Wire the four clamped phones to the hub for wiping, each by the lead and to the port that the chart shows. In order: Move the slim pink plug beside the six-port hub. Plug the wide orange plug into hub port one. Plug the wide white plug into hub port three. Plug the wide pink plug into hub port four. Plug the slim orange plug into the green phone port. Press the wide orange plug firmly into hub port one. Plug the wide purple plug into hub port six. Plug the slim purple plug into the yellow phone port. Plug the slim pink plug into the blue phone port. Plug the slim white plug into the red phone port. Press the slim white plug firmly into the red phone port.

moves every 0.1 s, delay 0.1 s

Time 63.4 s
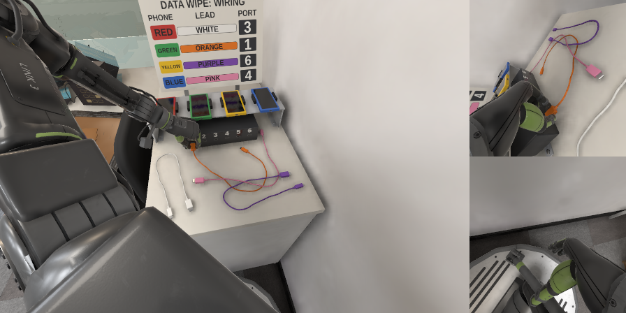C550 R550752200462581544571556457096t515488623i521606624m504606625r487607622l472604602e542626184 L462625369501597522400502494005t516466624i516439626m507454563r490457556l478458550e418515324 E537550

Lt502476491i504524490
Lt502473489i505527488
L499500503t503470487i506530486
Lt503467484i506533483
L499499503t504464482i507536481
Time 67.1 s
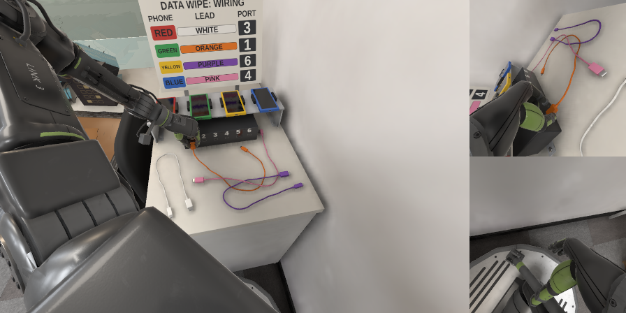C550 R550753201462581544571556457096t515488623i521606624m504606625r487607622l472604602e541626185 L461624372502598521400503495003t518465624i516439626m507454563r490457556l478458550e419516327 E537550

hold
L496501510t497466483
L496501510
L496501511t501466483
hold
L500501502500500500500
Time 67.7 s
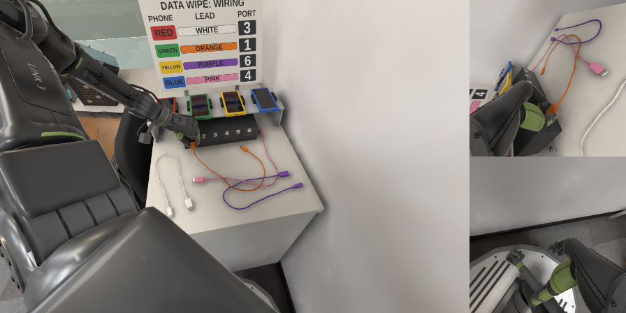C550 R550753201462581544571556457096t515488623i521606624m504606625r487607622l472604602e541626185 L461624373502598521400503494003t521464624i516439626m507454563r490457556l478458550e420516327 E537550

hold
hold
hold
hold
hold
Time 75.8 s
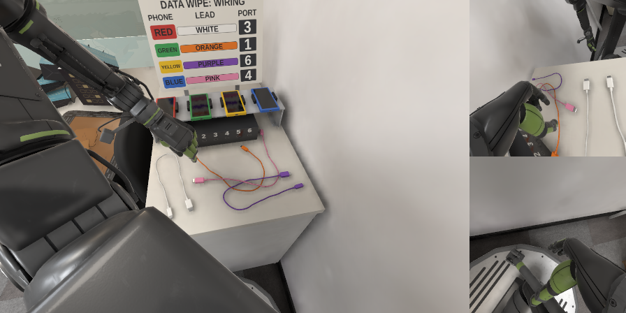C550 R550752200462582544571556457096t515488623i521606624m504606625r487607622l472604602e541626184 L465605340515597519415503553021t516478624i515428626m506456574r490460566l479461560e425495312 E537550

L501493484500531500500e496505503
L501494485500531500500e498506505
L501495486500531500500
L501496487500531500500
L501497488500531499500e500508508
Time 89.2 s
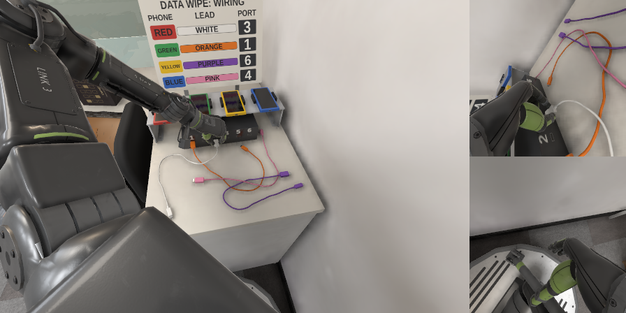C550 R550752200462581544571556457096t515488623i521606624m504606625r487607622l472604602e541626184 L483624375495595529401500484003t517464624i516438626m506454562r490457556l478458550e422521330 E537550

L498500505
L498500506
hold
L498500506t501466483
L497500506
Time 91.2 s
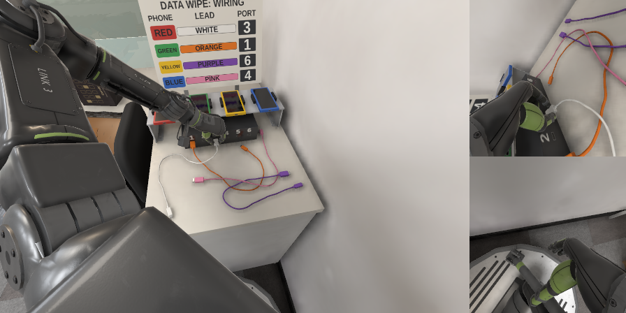C550 R550752201462581544571556457096t515488623i521606624m504606625r487607622l472604602e540626185 L482624376495596529401500485003t518464624i516438626m506454562r490457556l478458550e422521331 E537550

hold
L496501510
L497500509
L497500510
hold
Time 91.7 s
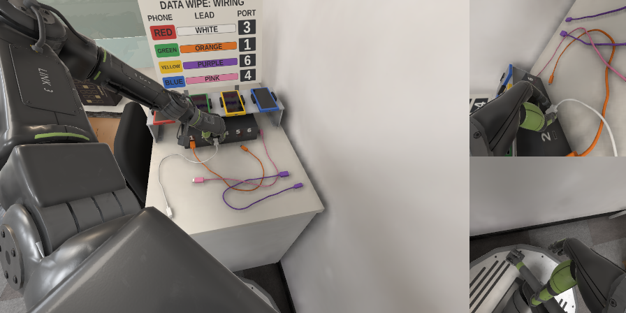C550 R550752201462581544571556457096t515488623i521606624m504606625r487607622l472604602e540626185 L482624377495596529401500485003t519464624i516438626m506454562r490457556l478458550e422521331 E537550

L496500510
hold
hold
L497500508
L497500507
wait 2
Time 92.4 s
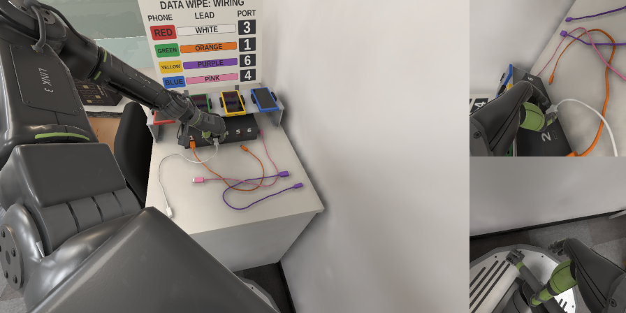C550 R550752200462581544571556457096t515488623i521606624m504606625r487607622l472604602e540626185 L482624377495596529401500485003t519464624i516438626m506454562r490457556l478458550e422521331 E537550

L498500506
L498500504
L499500502
L499500502
L499500502
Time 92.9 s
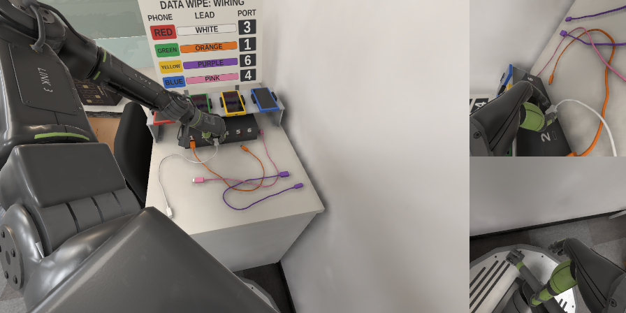C550 R550752200462581544571556457096t515488623i521606624m504606625r487607622l472604602e541626184 L483624376495595529401500484003t518464624i516438626m506454562r490457556l478458550e422521330 E537550

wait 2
L499500502t500482493i503521492
L499500501t501500500i500501500
Lt500502500i500498500
Lt500504500i500496500
Lt499511500i500492499m500500502r500501502l500501501
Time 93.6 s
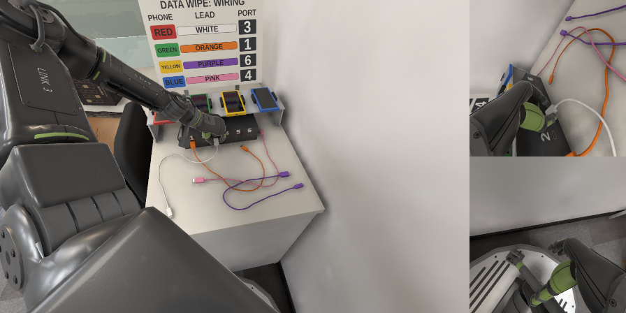C550 R550752200462581544571556457096t515488623i521606624m504606625r487607622l472604602e541626184 L483624376495595530401500484006t518466624i515435627m506454562r490457556l478458550e422521330 E537550

Lt498513500i500491498m500503504r501503503l501503503
Lt498510500i500494499m500502508r500502506l500502504
Lt498504500i499499500m500502508r500501504l501502506
L502498498m500500506r500500503
Li500502500m500500504r500499504l501500504
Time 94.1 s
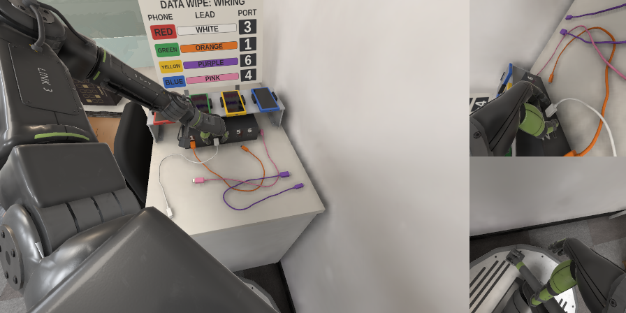C550 R550752200462581544571556457096t515488623i521606624m504606625r487607622l472604602e541626184 L483624376495595530401500484021t515478624i515427626m506457571r490460562l478461557e422521330 E537550

hold
Lr500500502
L501499499m500499501r500500502l500500501
hold
L501496493r500500501
L503490483
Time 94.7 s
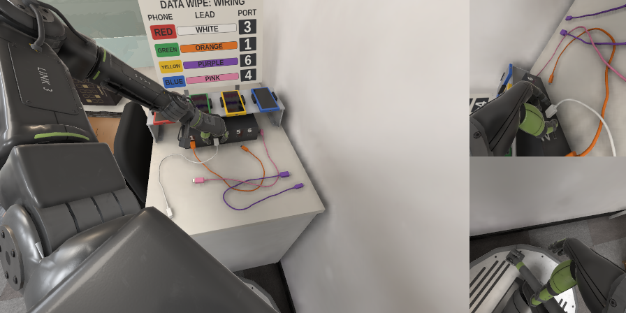C550 R550752200462582544571556457096t515488623i521606624m504606625r487607622l472604602e541626184 L483623375495595530401500484020t515478624i515428625m506456574r490459566l478461559e422520329 E537550

L504481472501501500500
L503474462501504500500
L501474462500512501500
L499480471500522501500
L498485480499529500500
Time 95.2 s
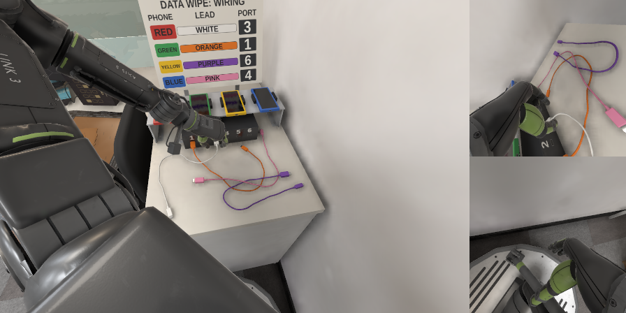C550 R550752200462581544571556457096t515488623i521606624m504606625r487607622l472604602e541626184 L484612358500595532400500502020t515478624i515428625m506456574r490459566l478461559e418510321 E537550

L497488485499532500500
L497490488499533501500
L498491490499532501500
L498491491500532500500
L498492491500532500500
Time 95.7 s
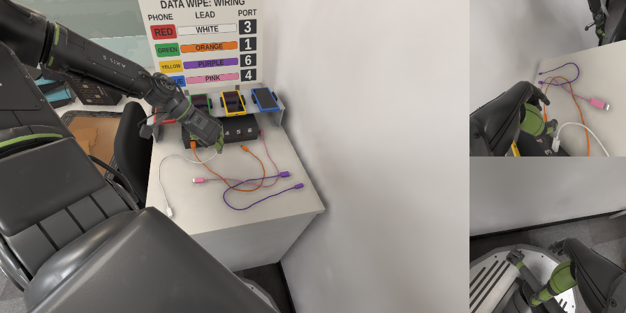C550 R550752200462581544571556457096t515488623i521606624m504606625r487607622l472604602e541626184 L483607351517595526419499558020t515478624i515428625m506456574r490459566l478461559e414512319 E537550

L498493492499532500500
L498494494499531501500
L498495495500531500500
L499495495500532500500
L499495494499532500500
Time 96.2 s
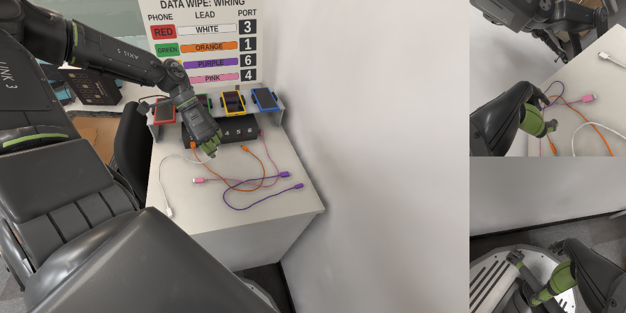C550 R550752200462582544571556457096t515488623i521606624m504606625r487607622l472604602e541626184 L482604347528595514460499592020t515478624i515428625m506456574r490459566l478461559e417516323 E537550

L499495495499531501500
L499496496500531501500
L499497496500531500500
L498497496500531500500
L498497496500531500500
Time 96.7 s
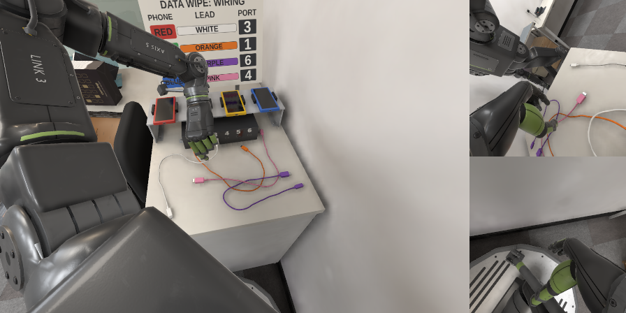C550 R550752200462582544571556457096t515488623i521606624m504606625r487607622l472604602e541626184 L481602344530595494524499597020t515478624i515428625m506456574r490459566l478461559e430515331 E537550

L499498496500532500500
L499498496500532500500
L499499496500531500500
L499499497500531500500
L499499497500531501500
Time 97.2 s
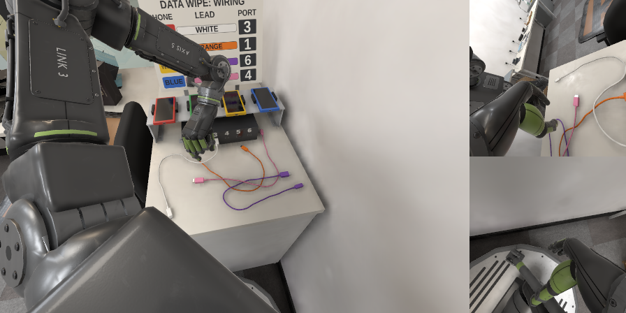C550 R550752200462582544571556457096t515488623i521606624m504606625r487607622l472604602e541626184 L479602342522595480571498571020t515478624i515428625m506456574r490459566l478461559e439513334 E537550

L499499496500531501500
L500500497500531500500e509500502
L499501497500531500500e503505503
L499502497501531500500
L499501497501531500500
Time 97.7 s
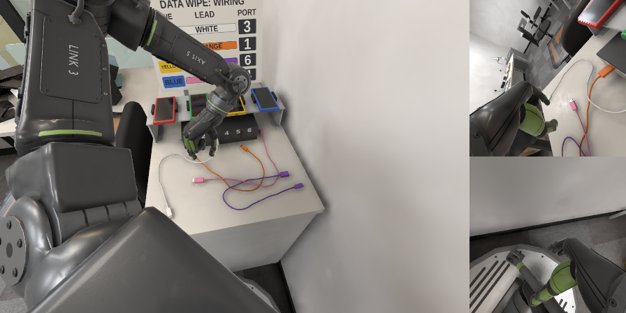C550 R550752200462581544571556457096t515488623i521606624m504606625r487607622l472604602e540625183 L478602341506595471598499519020t515478624i515428625m506456574r490459566l478461559e445512335 E537550

L499501497500531500500
L499503497500532500500e499502502
L499504497500532500500e494509504
L499505497500531500500
L498506497500531499500
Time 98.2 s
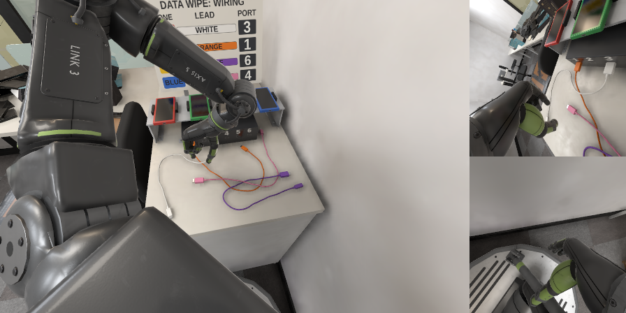C550 R550752200462581544571556457096t515488623i521606624m504606625r487607622l472604602e541626184 L477604339489596473592499460020t515478624i515428625m506456574r490459566l478461559e447512336 E537550

L499506497500531499500
L499507497500531500500
L498509497501531500500
L498511497500531499500
L498513497500531499500
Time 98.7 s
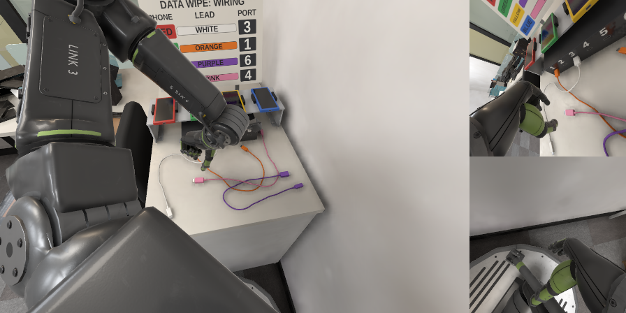C550 R550752200462581544571556457096t515488623i521606624m504606625r487607622l472604602e541626184 L475609339476596484553499415020t515478624i515428625m506456574r490459566l478461559e446512335 E537550

L498518498500530500500
L498526498500528500500
L499530498500520499500e502522510
L500529498500509499500e508525511
L501522499e510520509
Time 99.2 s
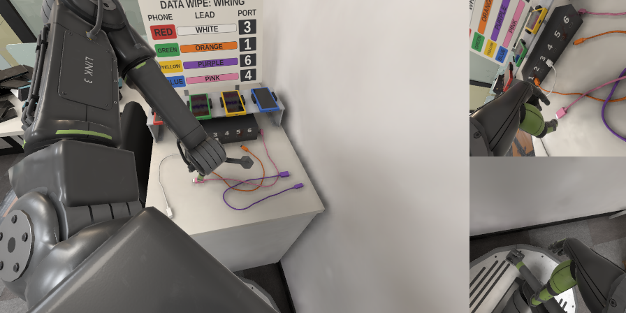C550 R550752200462581544571556457096t515488623i521606624m504606625r487607622l472604602e541626184 L474622338471596496509499400020t515478624i515428625m506456574r490459566l478461559e445518338 E537550

hold
L501501500
hold
hold
hold
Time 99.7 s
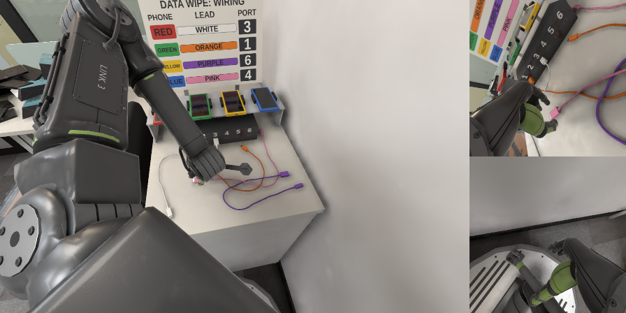C550 R550752200462581544571556457096t515488623i521606624m504606625r487607622l472604602e541626184 L474626338471596497508499400020t515478624i515428625m506456574r490459566l478461559e447523341 E537550

hold
L500499501
L499499501
hold
hold
hold
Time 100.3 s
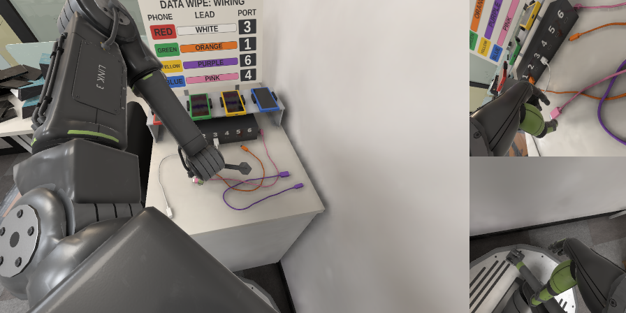C550 R550752200462581544571556457096t515488623i521606624m504606625r487607622l472604602e541626184 L473626339471596497509499400020t515478624i515428625m506456574r490459566l478461559e447523340 E537550

L500503500500501499500t500496499i500504499
L500507500t501485497i502515497m500500498r500500498l501500499
L499510499500501499500t500494499i500506499m499500500r500501500l501500500
L500510499t501484496i502516496m500500498r500500498l500500498
L500508500t499507502i498493502m500500502r500500501l500500501
L501506500m500500501r500500501
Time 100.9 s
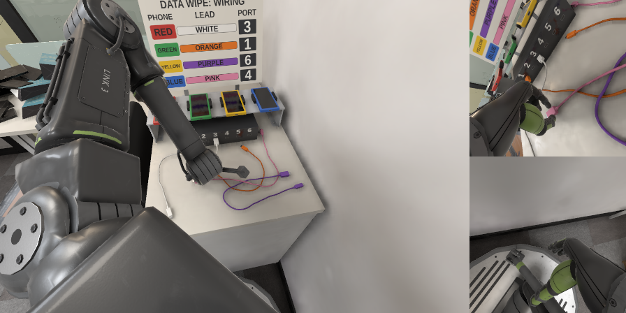C550 R550752200462581544571556457096t515488623i521606624m504606625r487607622l472604602e541626184 L473630339472596497507499400004t515467622i516439623m506456573r490460564l479461558e447527342 E537550

Lt500509502i498491502
Lt500504501i499493501
Li499492501
hold
Lt501494500i500499501
Li500501501
